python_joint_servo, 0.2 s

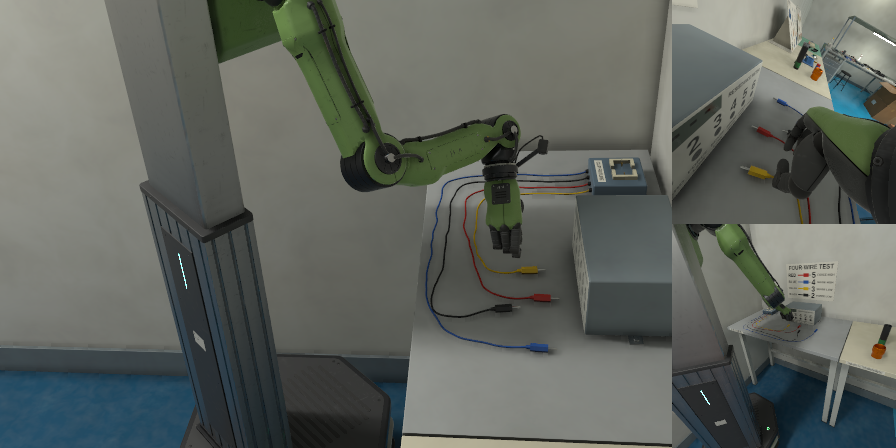R joints -5 31 90 -107 139, 307 -462 62, 11 -12 -99, -76 -65 -1, 7, tips 17 31 106, 18 63 108, 6 44 74, -10 40 66. Torso joints 853. Base. Camera -705 -1388 1061, 46 69 -56, 79 -60 -9
arm.servo_j([-0.084, 0.537, 1.564, -1.870, 2.432])
arm.gripper.move(0.007)
arm.move_thumb(0.017, 0.031, 0.106)
arm.move_index(0.018, 0.063, 0.108)
arm.move_middle(0.006, 0.044, 0.074)
arm.move_ring(-0.010, 0.040, 0.066)
torso.move(0.853)
base.move(0.000, 0.000, 0.000)

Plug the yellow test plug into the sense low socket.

arm.servo_j([-0.015, 0.492, 1.398, -1.803, 2.398])
arm.move_index(0.017, 0.063, 0.107)
arm.move_middle(0.007, 0.043, 0.074)
arm.move_ring(-0.011, 0.040, 0.066)
base.move(0.000, 0.000, 0.001)
